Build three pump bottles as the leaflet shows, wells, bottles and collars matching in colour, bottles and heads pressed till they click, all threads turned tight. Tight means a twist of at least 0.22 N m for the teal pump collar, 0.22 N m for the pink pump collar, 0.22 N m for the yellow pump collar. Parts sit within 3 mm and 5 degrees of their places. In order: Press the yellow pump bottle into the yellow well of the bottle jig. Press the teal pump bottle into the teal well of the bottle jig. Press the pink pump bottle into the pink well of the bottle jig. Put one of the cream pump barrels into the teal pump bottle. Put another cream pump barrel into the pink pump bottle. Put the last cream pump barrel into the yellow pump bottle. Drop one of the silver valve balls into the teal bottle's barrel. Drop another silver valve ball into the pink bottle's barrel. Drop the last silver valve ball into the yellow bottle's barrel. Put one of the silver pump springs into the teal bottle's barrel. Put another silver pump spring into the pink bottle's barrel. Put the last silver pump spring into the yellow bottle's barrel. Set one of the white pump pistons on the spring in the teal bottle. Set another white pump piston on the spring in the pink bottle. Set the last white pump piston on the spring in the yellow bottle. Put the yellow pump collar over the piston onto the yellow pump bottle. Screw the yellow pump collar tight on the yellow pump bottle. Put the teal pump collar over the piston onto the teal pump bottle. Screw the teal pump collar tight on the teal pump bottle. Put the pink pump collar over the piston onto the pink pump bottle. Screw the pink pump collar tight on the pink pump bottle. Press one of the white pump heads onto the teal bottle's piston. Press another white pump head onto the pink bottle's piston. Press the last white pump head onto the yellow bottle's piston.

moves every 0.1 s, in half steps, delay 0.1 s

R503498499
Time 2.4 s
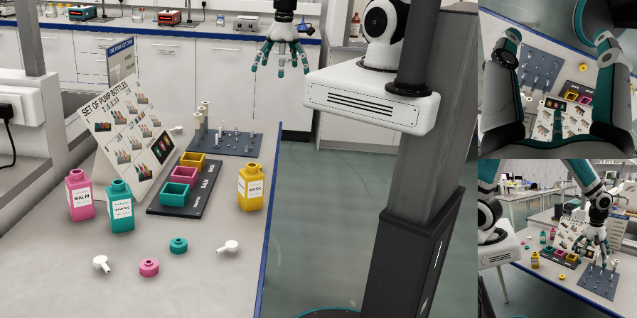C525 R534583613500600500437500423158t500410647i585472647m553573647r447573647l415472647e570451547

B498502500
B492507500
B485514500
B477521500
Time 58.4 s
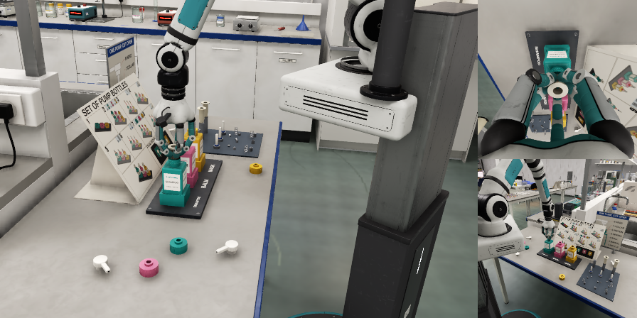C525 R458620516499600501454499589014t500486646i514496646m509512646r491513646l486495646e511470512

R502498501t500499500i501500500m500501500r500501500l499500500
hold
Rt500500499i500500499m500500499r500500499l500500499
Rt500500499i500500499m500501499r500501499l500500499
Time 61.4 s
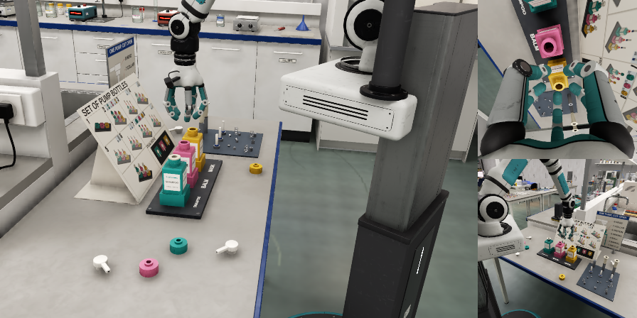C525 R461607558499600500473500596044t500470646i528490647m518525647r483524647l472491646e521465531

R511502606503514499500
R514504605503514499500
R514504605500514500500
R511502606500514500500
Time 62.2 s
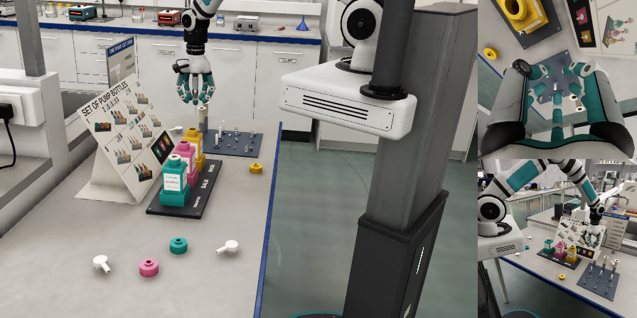C525 R465610606500600500494500600044t500470646i528490647m518525647r483524647l472491646e522477554

R511518601500514500500
R510526599502514501500
R509536580503512499500
R508542552503510499500
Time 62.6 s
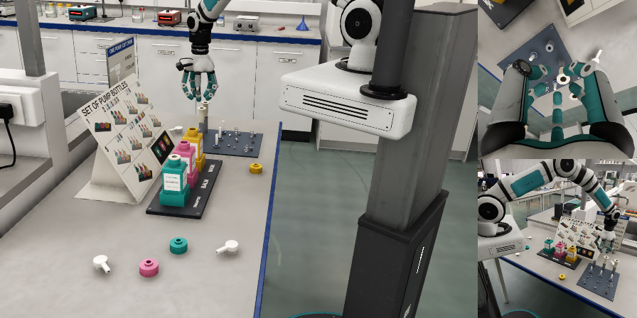C525 R466615628500600500505500600044t500470646i528490647m518525647r483524647l472491646e522490566

R505534525502506501500
hold
hold
R501498498
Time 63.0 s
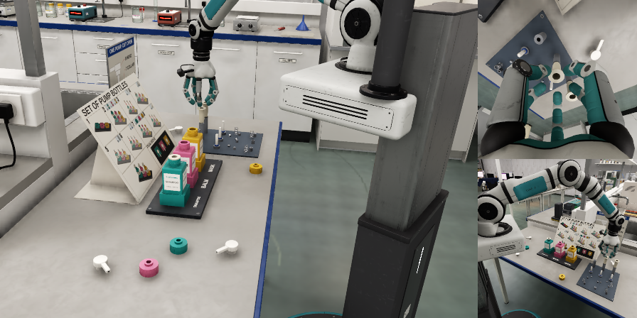C525 R467621634500600500509500600044t500470646i528490647m518525647r483524647l472491646e521498571

hold
hold
R505518498
R505538498500502500500
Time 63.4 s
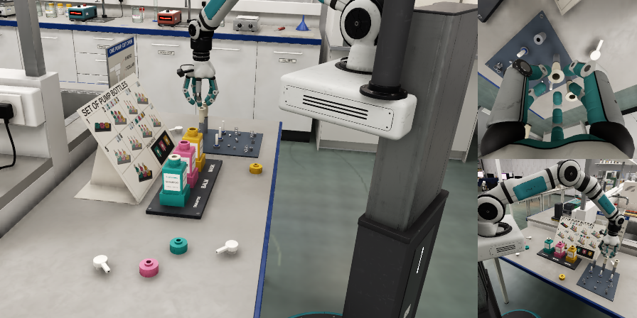C525 R467621634500600500509500600044t500470646i528490647m518525647r483524647l472491646e521498570

R505546498
R503538499
R503520499
hold
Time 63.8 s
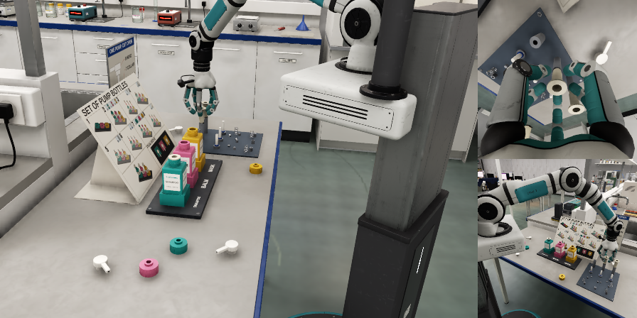C525 R467630633500600500510500600044t500470646i528490647m518525647r483524647l472491646e520504572

R503498499
Rt500501500i498501500m498498499r501499500l501501500
Rt500504500i495502500m496495499r503496500l504502500
Rt500508500i492503500m495493500r505493500l507503500
R501498498t500510500i490503500m494491500r506491500l510503500
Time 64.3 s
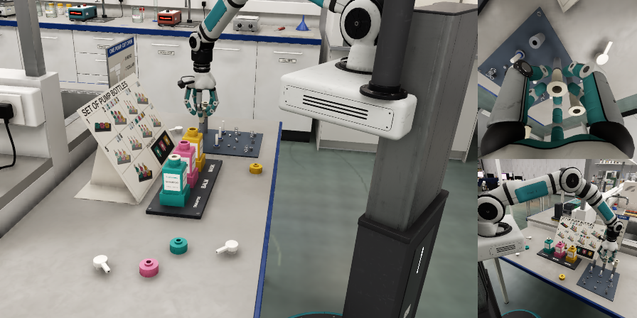C525 R467631633500600500510500600038t500473646i525492647m515522646r484522647l474492646e520505572

Rt500511500i489504500m493490500r507490500l511503500
Rt500510501i495502500m497495500r503495500l510503500
Rt500504501i494502500m497496500r503495500l505502500
Rt500501499i497501499m498498499r502497499l502501499
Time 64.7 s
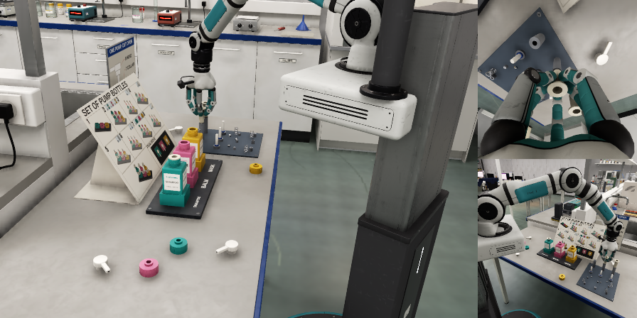C525 R467631633500600500510500600018t500484648i516495647m510514647r490514647l484495647e520505572

Rt500511492i482505489m489485489r511485489l516505490
Rt500520486i472509478m482475478r518475478l527509479
Rt500521486i471509477m481475477r519474477l529509478
Rt500523484i468510474m480473474r521473473l532509474
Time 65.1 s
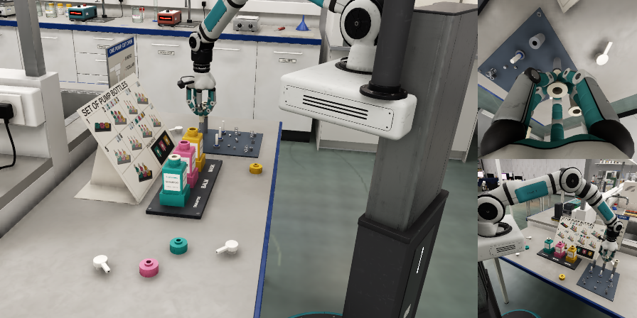C525 R467631633500600500510500600014t500485646i514496646m509512646r491512647l485496646e520505572

Rt500522485i470510476m480474475r520474475l531509476
Rt500518488i474508481m483478481r518477480l526507481
Rm482478480l527507481
R503492499t500519488r518477479l527507480
R503468499
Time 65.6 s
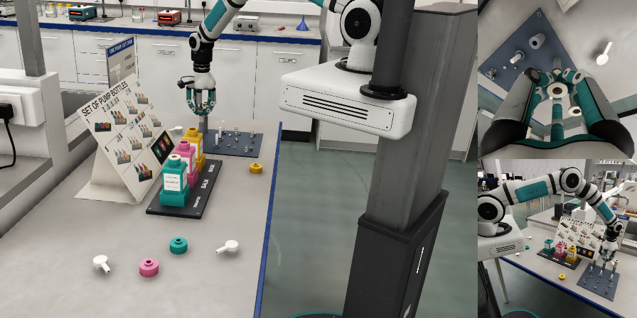C525 R467631633500600500510500600014t500485646i514496646m509511646r491512646l486496646e520505572

R503440499
R503422499
R503416495
R499416472
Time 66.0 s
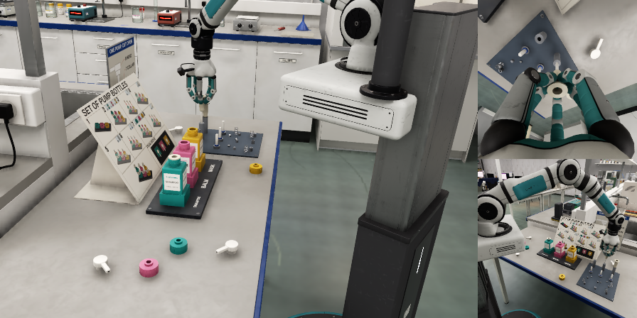C525 R467620633500600500510500600014t500485646i514496646m509512646r491512646l486496646e522497570

R497420446
R496434423
R494450406t500522486i470510477m479475476r521474476l531508477
R494462397t500524483i467511473m477473472r522472471l534509472
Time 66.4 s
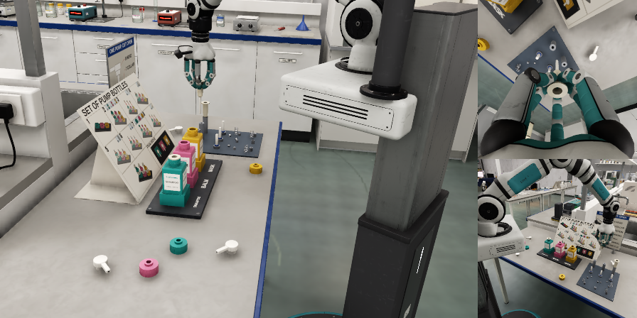C525 R467603623500600501510499600014t500485646i514496646m509512646r491512646l486496646e524481561

R495466395t500526481i465512469m476471468r524470467l536509468
R495470395t500524483i467510473m477473472r523472471l534509472
R495472395t500525482i466510471m477472470r523471470l534509471
R495474395t500526480i464511468m476470467r524470467l536510468
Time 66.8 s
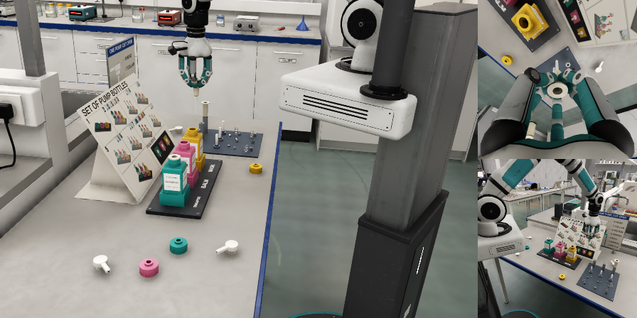C525 R465595597500600501510499600013t500486645i514496646m509512646r491512646l486495646e527469548

R495474395500500500500
R495476395m475470467r525470466
R495476395t500527480i463511467m475469466r525469465l537510467
R495480404i462511466m475469465r526468464l537511466
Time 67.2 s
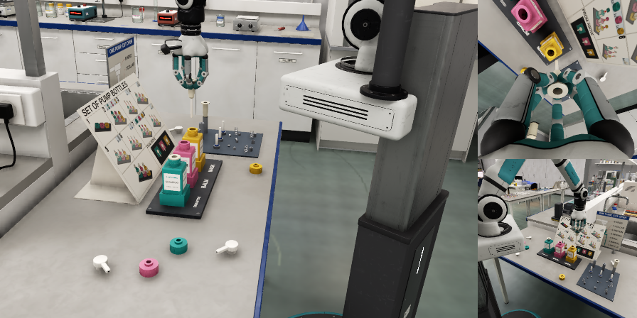C525 R463589573500600502510498600013t500486645i514496646m509512646r491512646l486496645e530460535

R496486414m474469464
R498492424498500499500
R499496431
R498508436500500500500
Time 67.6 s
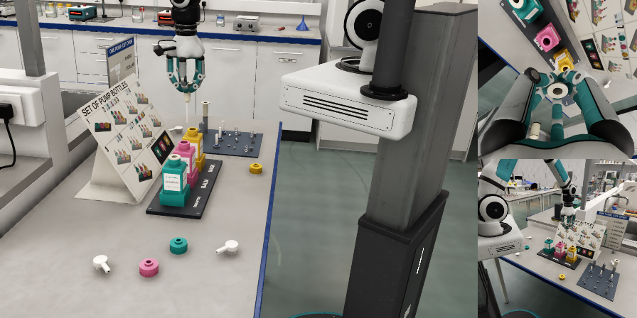C525 R462587556500600502510498600013t500486645i513496646m509512646r491512646l486496645e532456526

R498522440
R500542462
R501558485
R504566497
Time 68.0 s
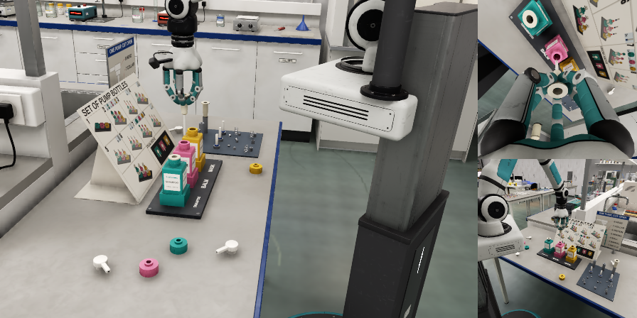C525 R461594543501600502510498600013t500486645i513496646m509512646r491512646l486496645e529456522

R503566499
R503562499
R504552500
R504528500
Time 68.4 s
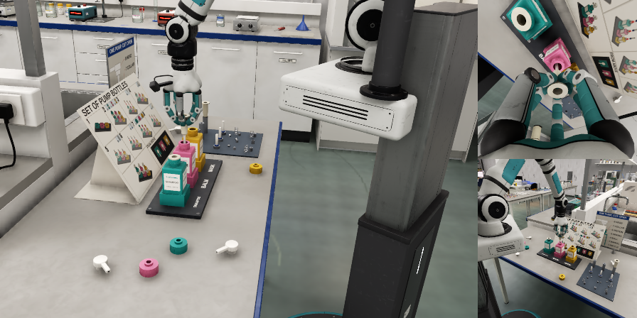C525 R461607543501600502510498600013t500486645i513496646m509512646r491512646l486496645e520463524

Rm474469465r527469464l537510467
R503498499
hold
R502500501
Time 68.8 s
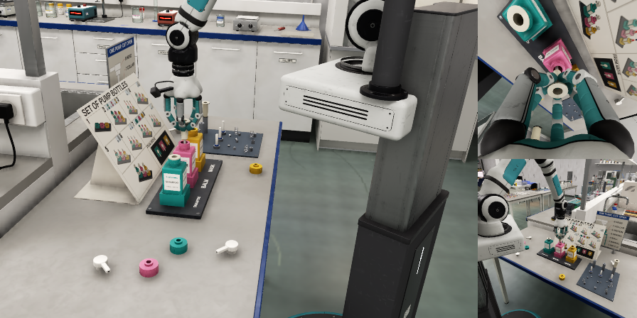C525 R462611543500600502510498600013t500486645i513496646m509512646r491512646l486496645e518465525

R502512501502500501500
R500524500504500500500
R500524500
R502518501502496501500
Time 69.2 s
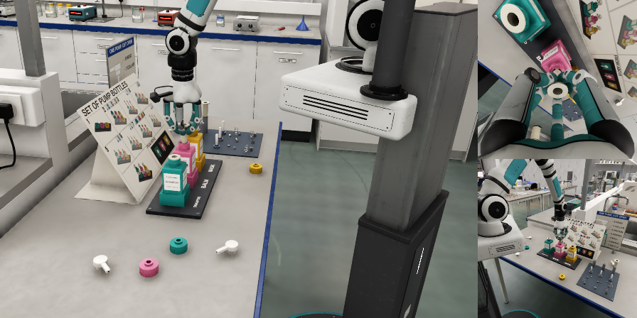C525 R461615543501600503510497599013t500486645i513496646m509512646r491512646l486496645e516467525

R504510502499484502500
R504506500500470500500
R504504500500464500500
R505504498500464500500
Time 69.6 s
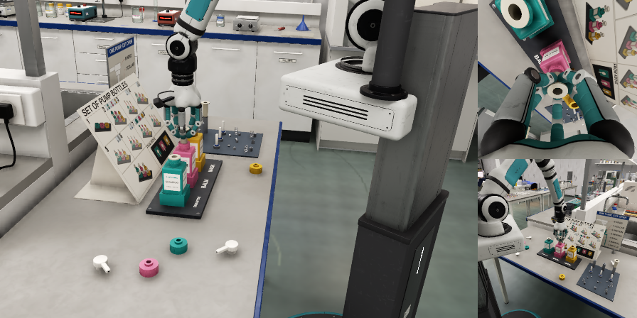C525 R461617543500600504497496600013t500486645i513496646m509512646r491512646l486496645e514469526

R504504500500464500500
R504506500500464500500
R504506500500464500500
R503508499500466500500
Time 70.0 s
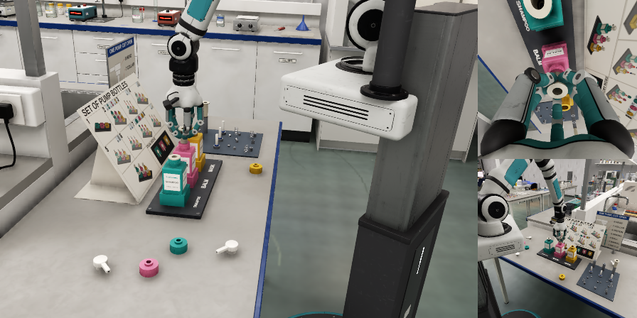C525 R461618543498600504467496594013t500486645i513497646m508512646r491512646l486495645e514469526

R503508499498478499500
Ri462509467r529471464l537512467
hold
Ri462507467m476468465l536514467
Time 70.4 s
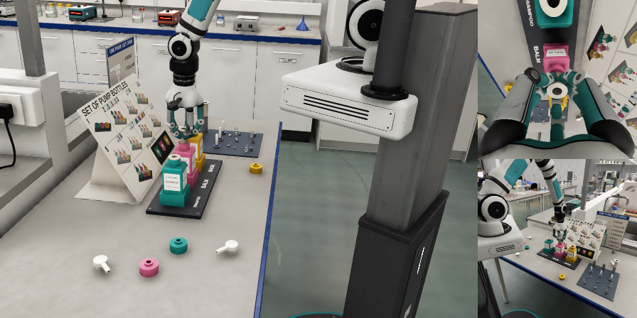C525 R461618543498600503455496589013t500486645i514498646m507513646r490511646l487494645e514469526

R504504502
R504488502
R504472500
R503468499
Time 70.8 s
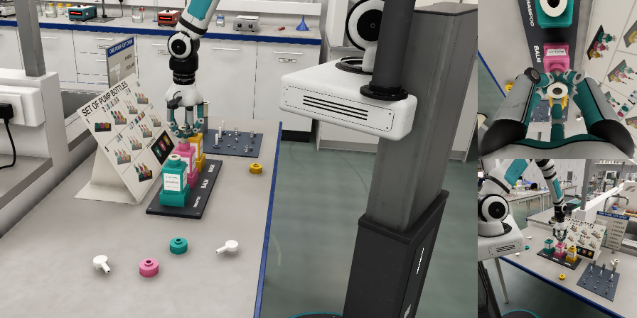C525 R461616543498600503455497589013t500486645i514497646m507512646r491512646l486495645e515468526

R504476500m477468465r525468464l536515466
R504488500t500522485i468506474m479472472r517471473l532511474
R502494501t500518488i475510480m477480478r506474482l530501479
Rt500516489i479513482m481490486r493478492l537485476
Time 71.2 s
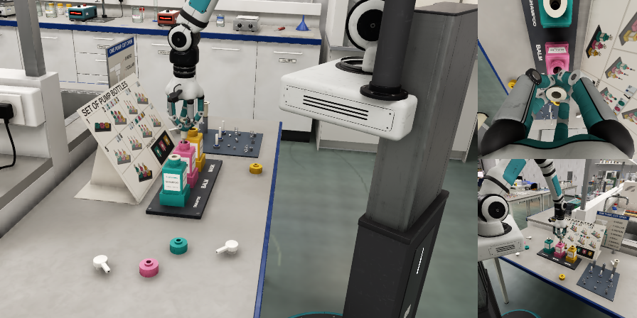C525 R462612543499600503455497589008t500490643i506492642m511498640r510511638l483509644e518465525

Rt500519487i476514478m479488482r495476489l541486471
R500500500500500500500t500521485i475516476m478486480r496474486l543489467
R497512496499500490500r495474486l541490470
R497524494498500483500t500522484i474517474m477485479r504472479l542492469
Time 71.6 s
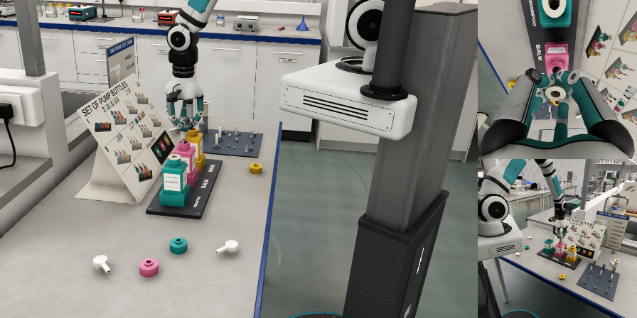C525 R461612543500600502455498589008t500488644i505490643m511498640r509511640l482505645e518466525

R498524495498500487500
R502518496499498497500r503473479l541492469
R504510500500484500500t500522484i474517475m477486479r503473480l541492470
R504506500500470500500r502474481l541490470
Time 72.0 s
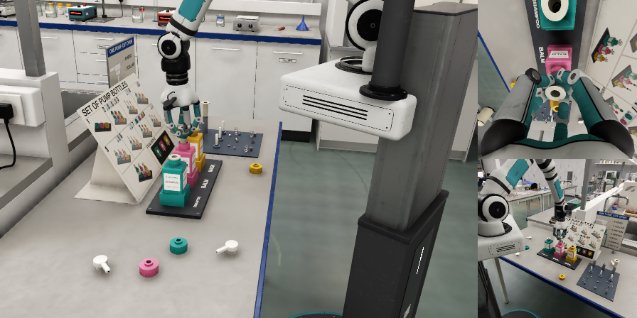C525 R460617542508600501454502589009t500488644i506490643m511498640r509511639l483505645e512471526

R503504499500466500500i475517476m477487480l540492471
R504502500500464500500t500521485
R504504500499464502500m478487480
R504504500499464502500
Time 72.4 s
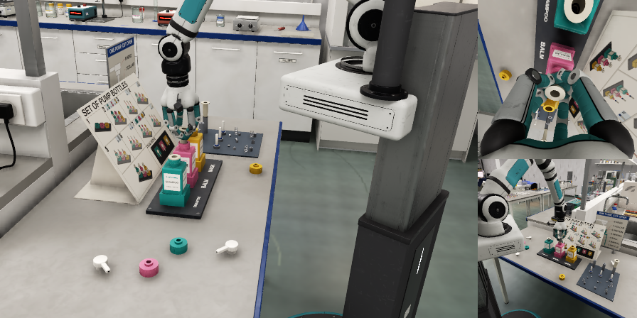C525 R461618542508600504431503573009t500488644i506490643m511498640r509511639l483504645e512471525

R504506500500464500500
R503506499502466501500m478487481r502474482l539493471
R503506499500478500500r502475482
Ri474517476
